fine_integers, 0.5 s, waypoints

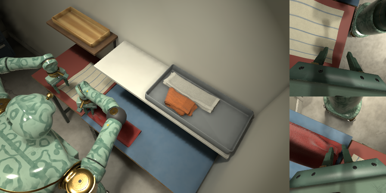R 416 110 803, -12 -9 -99, -58 82 0, 27. L 414 318 880, -2 -15 -99, -100 2 1, 60. Base. Camera 96 -479 1960, 45 29 -84, 60 -80 5
41555,10972,80268,9088,-28594,735,2679,41418,31751,88049,21171,-21497,1501,5998,0,0,0

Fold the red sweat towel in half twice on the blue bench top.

40947,11819,80239,9085,-28552,617,3579,41430,31764,88045,21172,-21498,1504,5998,7,1,-1
